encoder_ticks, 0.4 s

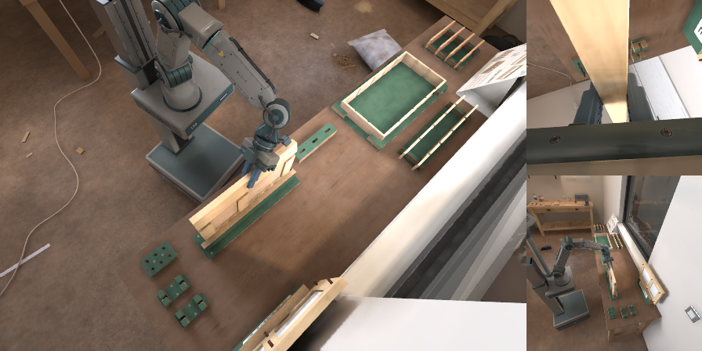R joints 19 22 14 96 -52 66 -54, 570 -212 271, 6 -66 -75, 94 -21 26, 22. Torso joints 471. Base. Camera 756 -457 1041, -19 34 -92, 81 59 5
2260,2293,2213,3139,1456,2794,1433,22,471,0,0,2048

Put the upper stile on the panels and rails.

2258,2373,2221,3013,1512,2941,1282,0,471,0,0,2048
